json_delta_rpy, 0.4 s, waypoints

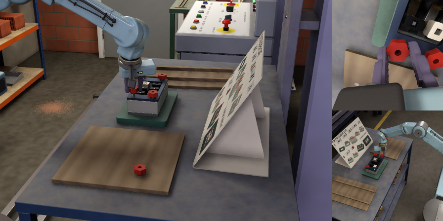R 698 32 110, -13 24 -96, 87 50 1, 29. Base. Camera 1025 -1158 615, -16 89 -43, 98 18 0

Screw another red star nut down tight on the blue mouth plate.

{"arm": {"position": {"x": 0.1, "y": 0.8, "z": -7.9}, "rotation": {"roll": 0.1, "pitch": 0.0, "yaw": 0.0}, "grip": 0.00}, "base": {"forward": 0.0, "left": 0.1, "turn_left": 0.0}}
